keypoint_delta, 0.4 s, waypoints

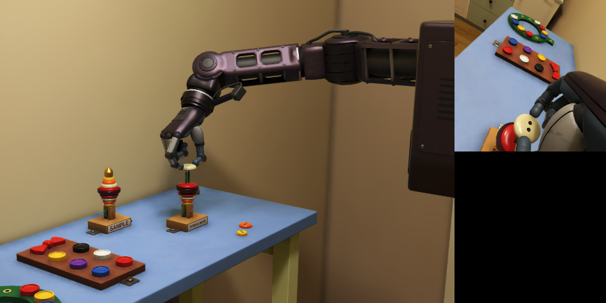R -67 314 1251, 13 98 -13, -71 0 -71, 14, tips 14 20 91, 14 57 92, 5 37 56, -8 35 50, -18 34 45. Camera 424, 0 22 98, 100 -2 0

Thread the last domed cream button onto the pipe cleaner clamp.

R499507500497500498503500504t500502499i501496499m500500500r500499499l500500500
